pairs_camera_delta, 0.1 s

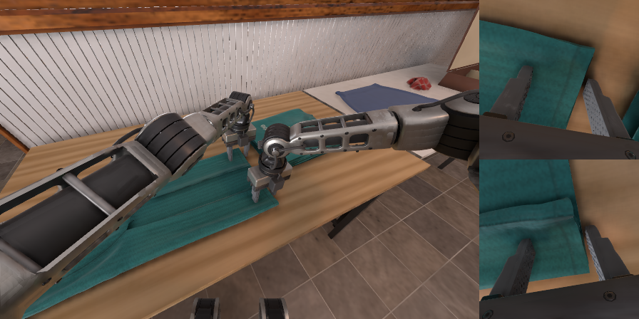R 77 108 508, -3 72 70, 91 -27 32, 55. L -6 -17 631, -3 72 70, 91 -27 32, 55. Base. Head 0 45. Camera 1253, 0 -71 -71

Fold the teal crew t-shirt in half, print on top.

R: position x=+1 y=+2 z=+4 rotation rx=+0.1 ry=+0.0 rz=+0.0 grip=+1 | L: position x=+2 y=+4 z=+3 rotation rx=+0.3 ry=+0.1 rz=+0.1 | base forward=+0 left=+0 turn_left=+0.0
